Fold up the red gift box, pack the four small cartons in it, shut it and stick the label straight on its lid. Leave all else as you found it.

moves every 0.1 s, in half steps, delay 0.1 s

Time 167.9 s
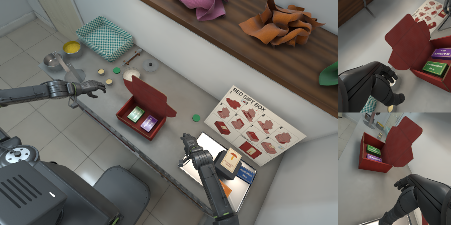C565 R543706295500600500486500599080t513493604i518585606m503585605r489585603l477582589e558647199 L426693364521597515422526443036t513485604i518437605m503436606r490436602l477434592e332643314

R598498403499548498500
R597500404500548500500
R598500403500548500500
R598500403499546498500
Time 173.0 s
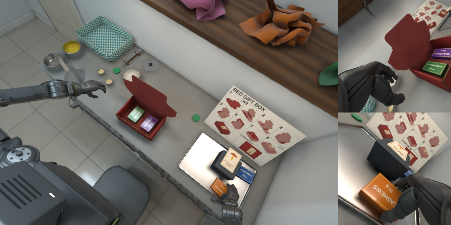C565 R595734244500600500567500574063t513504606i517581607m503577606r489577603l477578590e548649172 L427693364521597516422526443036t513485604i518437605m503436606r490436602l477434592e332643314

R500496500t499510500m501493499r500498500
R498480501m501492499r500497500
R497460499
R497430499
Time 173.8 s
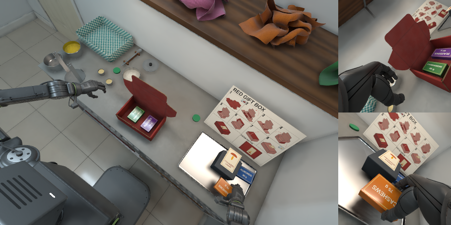C565 R595715244501600500567500574062t513504606i518580607m503577605r489577602l477578590e544646165 L427693364521597516422526443036t513485604i518437605m503436606r490436602l477434592e332643314

hold
hold
hold
R499498498
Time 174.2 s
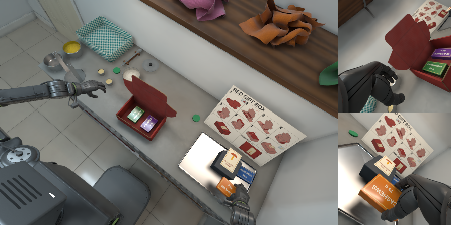C565 R595710244501600500567500574062t513504606i518580607m503577605r489577602l477578590e543645164 L427693364521597515422526443036t513485604i518437605m503436606r490436602l477434592e332643314

hold
R486488512500496500500
R463474535500486500500
R438468561500474500500t498511500i500499500r501497500
R415474581501466502500
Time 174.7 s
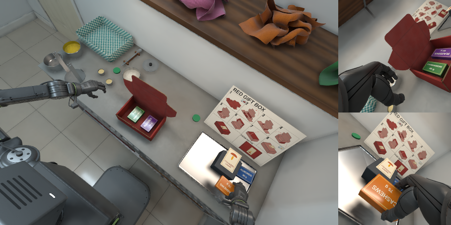C565 R589707250501600500560500580062t513504605i518579607m503576605r490577602l477578590e544645165 L427693364521597516422526443036t513485604i518437605m503436606r490436602l477434592e332643314

R403488592501460502500
R398496595501458502500
R399498597500458500500
R399498597500458500500
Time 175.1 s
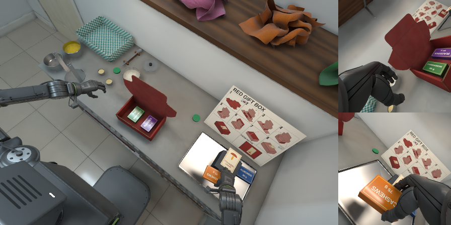C565 R574706264500600499543500590061t512503605i518579607m503576605r490576602l477578590e548646172 L427693364521597516422526443036t513485604i518437605m503436606r490436602l477434592e332643314

R397498598501458502500e535500573 Le500502500
R398498595501458502500
R398496595501458502500
R398498595500458500500
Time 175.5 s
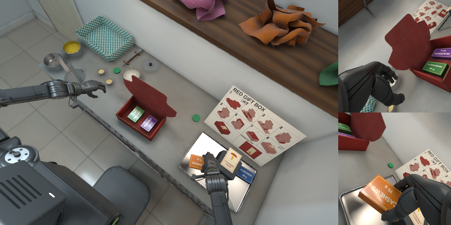C565 R557706281500600499519501598061t512503605i518579607m503576605r490576602l477578590e554646185 L426693364521597516422526443036t513485604i518437605m503436606r490436602l477434592e332643314

R399498597501458502500e527500605
R399498597501458502500t500512500i500501500m500494500r500497500e522496611
R399498597503458501500
R398498595502458499500
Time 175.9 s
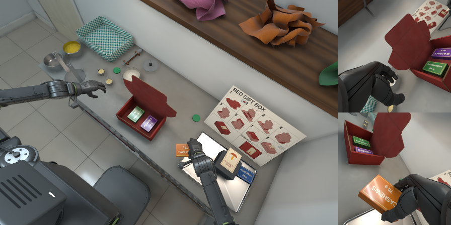C565 R538706300500600500492500600062t513504605i518580607m503576606r490576602l477578590e558646203 L427693364521597516422526443036t513485604i518437605m503436606r490436602l477434592e332643314

R398498595502458499500t500511500
R397498594501458502500
R397498594501460502500e481502629
R394498590501460502500
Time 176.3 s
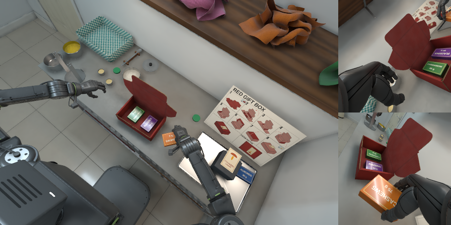C565 R524706314500600499471501596062t513504605i518580607m503577606r490576602l477578590e557647224 L426693364521597516422526443036t513485604i518437605m503436606r490436602l477434592e332643314

R393500589501458502500
R392500587503458501500r500497500
R391500585503458501500
R390500584503460501500e437518615
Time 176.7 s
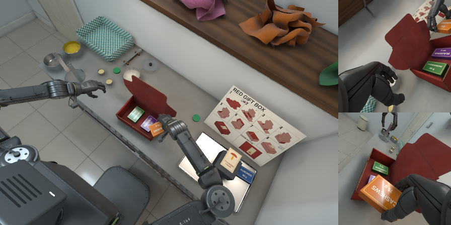C565 R503706331500600499446501584062t514504605i518580607m503576606r490576602l477578590e550649244 L426693364521597515422526443036t513485604i518437605m503436606r490436602l477434592e332643314

R390500584500460500500e426518612
R390502584501458502500e415522610
R390502584501458502500t498510500e403528606
R391504585503458501500e389528604
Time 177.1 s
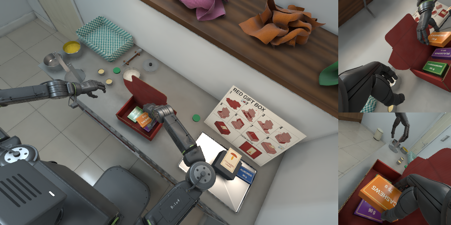C565 R487707344500600499429501571062t513504605i518580607m503576606r490576602l477578590e537652263 L426693364521597515422526443036t513485604i518437605m503436606r490436602l477434592e332643314

R403522575503464501500
R425550557503472501500
R453580534503482501500
R478598515
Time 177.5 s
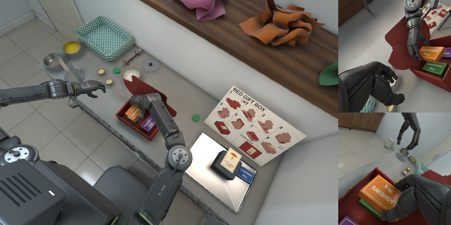C565 R472716355500600499417500556062t513504605i518580607m503577606r490576602l477578590e520659275 L426693364521597515422526443036t513485604i518437605m503436606r490436602l477434592e332643314

R494596502
R501576497
R501548497
hold
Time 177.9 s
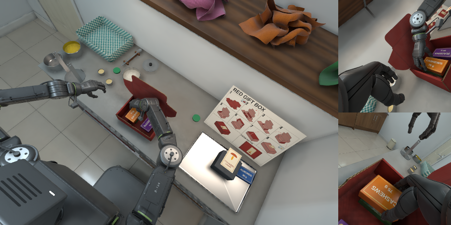C565 R472728356500600500417500556062t513504605i518580607m503577606r490576602l477578590e515668276 L426693364521597515422526443036t513485604i518437605m503436606r490436602l477434592e332643314

hold
hold
R502500496
Rm501493499
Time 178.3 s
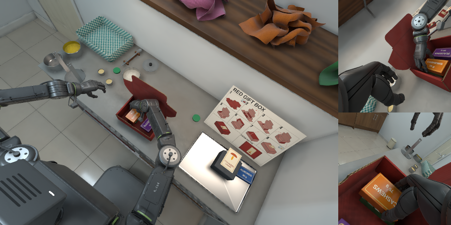C565 R472729356500600500417500556062t513504605i518580607m503577606r490576602l477578590e514668276 L426693364521597515422526443036t513485604i518437605m503436606r490436602l477434592e332643314

Rt499508500m501495500
Rt500503500m500498500r500499500
Rt500499500i500501500m500501500r500501500
Rt500499500m500501500r500502500
Rt500498500i500502499m500502500r500502500l500501500
Rt500498500m500503500r500503500l500502499
Rl500503499
hold
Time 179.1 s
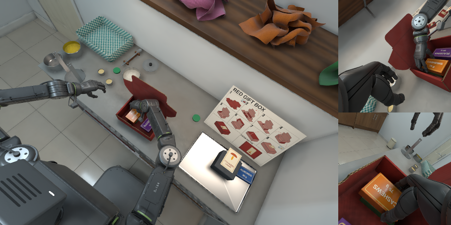C565 R472729356500600500417500556067t513501605i518580607m503580606r490579602l477579590e514668276 L426693364521597515422526443036t513485604i518437605m503436606r490436602l477434592e332643314

hold
Ri500503499
hold
Ri500504499
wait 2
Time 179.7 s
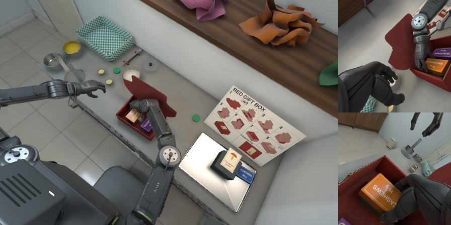C565 R472729356500600500417500556068t513500605i517581607m503581605r490580602l477581589e514668276 L426693364521597515422526443036t513485604i518437605m503436606r490436602l477434592e332643314

Rt500497500i500503499m500502500r500502500l500501499
Rt500496500i500504499m500504500r500505500l500505498
R499490498t499495500m500504500
R499452498e511468505
R502408496t500498500i500501500
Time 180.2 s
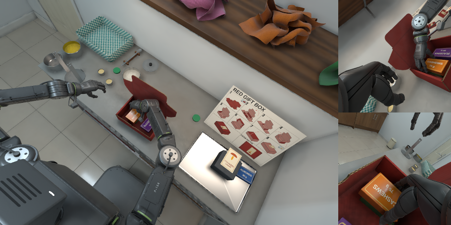C565 R472728356500600500417500556077t513495605i518585606m503584606r489585602l477583588e515667276 L426693364521597515422526443036t513485604i518437605m503436606r490436602l477434592e332643314

R513378487500504500500i500499500
R530378473500508500500t500499500l500501500
R559412451500516500500
R587450429498524501500e600458433
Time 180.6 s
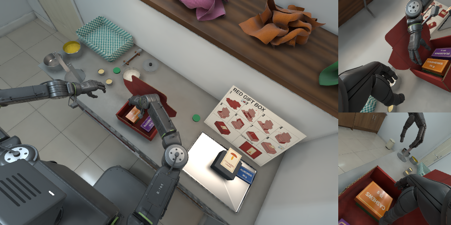C565 R476708353500600501419500559078t513494605i518585605m503585606r490585602l477585588e525656272 L426693364521596515422526443036t513485604i518437605m503436606r490436602l477434592e332643314

R604480415498530501500e607468409
R612494408498532501500e602474398
R613498407498532501500e590482394
R612500405498532501500e579484391
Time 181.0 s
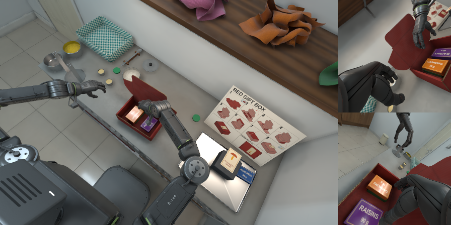C565 R491706341500600501429500571078t513494605i518585605m503585606r490585602l477585587e543651256 L426693364521597515422526443036t513485604i518437605m503436606r490436602l477434592e332643314

R613500407498532501500
R614500409500532500500
R619500412497532499500
R623500417497532499500
